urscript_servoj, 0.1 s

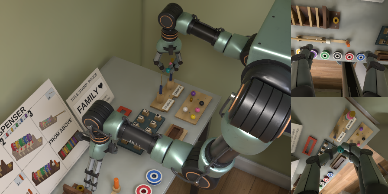R joints 14 12 87 12 -101 145, 492 -313 992, -1 1 -100, -82 -57 0, 9, tips 0 -13 145, 12 13 146, -12 14 147. L joints 13 -10 85 -9 -98 91, 487 175 970, 0 0 -100, 0 -100 0, 126, tips 0 75 145, 12 -74 147, -12 -74 147. Torso joints 945. Base. Camera 15 868 2127, 30 -63 -71, -89 -45 2
servoj([0.2461, 0.2089, 1.5108, 0.2114, -1.7635, 2.5264]) # right
rq_move(236) # right
set_thumb([0.000, -0.013, 0.145]) # right
set_index([0.012, 0.013, 0.146]) # right
set_middle([-0.012, 0.014, 0.147]) # right
servoj([0.2194, -0.1668, 1.4868, -0.1650, -1.7070, 1.5848]) # left
rq_move(0) # left
set_thumb([0.000, 0.075, 0.145]) # left
set_index([0.012, -0.074, 0.147]) # left
set_middle([-0.012, -0.074, 0.147]) # left
set_torso([0.945])
set_base([0.000, 0.000, 0.0000])

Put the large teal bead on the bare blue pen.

servoj([0.2715, 0.1807, 1.4788, 0.1800, -1.7461, 2.5338]) # right
rq_move(255) # right
set_thumb([0.000, -0.006, 0.142]) # right
set_index([0.012, 0.008, 0.144]) # right
set_middle([-0.012, 0.007, 0.144]) # right
servoj([0.2175, -0.1679, 1.4904, -0.1659, -1.7082, 1.5844]) # left
set_base([0.000, 0.000, 0.0005])
